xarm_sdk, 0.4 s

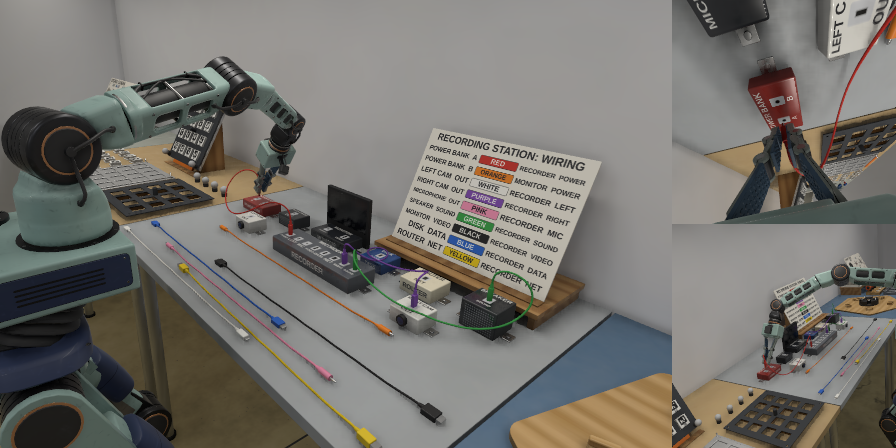R 654 426 80, 0 57 -82, -100 -1 -1, 11. Base. Camera -103 -822 533, 61 70 -37, 76 -64 3
arm.set_servo_cartesian([653.9, 425.7, 80.5, -179.5, 34.7, -89.4])
arm.set_gripper_position(65)
base.move(0.0, 0.0, 0.0)

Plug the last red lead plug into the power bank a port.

arm.set_servo_cartesian([651.3, 430.8, 79.7, -179.5, 34.7, -89.4])
arm.set_gripper_position(0)
base.move(0.0, 0.1, 0.0)
